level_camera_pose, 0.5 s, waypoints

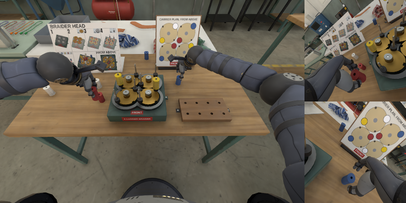R 168 495 600, 0 100 0, -5 0 100, 54, tips 15 12 125, 24 81 125, 7 81 125, -10 40 66, -21 39 59. L -251 388 364, 0 100 0, 25 0 -97, 26, tips 15 -25 124, 24 -65 126, 6 -65 125, -10 -42 56, -22 -42 51. Base. Head 0 52. Camera 570, 0 78 62, 100 0 0
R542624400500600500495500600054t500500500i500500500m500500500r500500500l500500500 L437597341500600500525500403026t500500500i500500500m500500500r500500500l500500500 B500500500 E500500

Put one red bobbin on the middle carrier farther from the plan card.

R542624400500600501495499600055 L454581351500600500514500401011t502481495i498512497m500507498
